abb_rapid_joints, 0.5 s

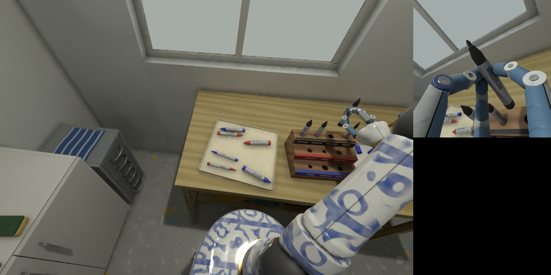R joints 39 39 -18 108 110 85 10, 567 -288 273, 95 29 -7, 7 -45 -89, 12, tips 0 -8 146, 22 13 147, -7 3 146. Torso joints 533. Base. Camera 14 161 750, 61 8 -79, 13 -99 0
MoveAbsJ [39.2,39.4,-18.1,107.6,110.2,84.7,9.6], vmax, fine, tool0;
g_MoveTo 11.5;
Set_thumb [0.0,-8.3,146.4];
Set_index [21.8,13.5,147.3];
Set_middle [-6.6,3.2,146.2];
Set_torso [533.1];
Set_base [0.0,0.0,0.0];

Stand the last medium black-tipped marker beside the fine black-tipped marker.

MoveAbsJ [40.6,50.2,-15.4,108.0,119.2,90.4,-2.6], vmax, fine, tool0;
g_MoveTo 0.0;
Set_thumb [0.0,-5.1,145.1];
Set_index [16.8,9.5,145.3];
Set_middle [-3.6,2.2,144.2];
Set_torso [534.6];
Set_base [-0.1,0.1,0.0];
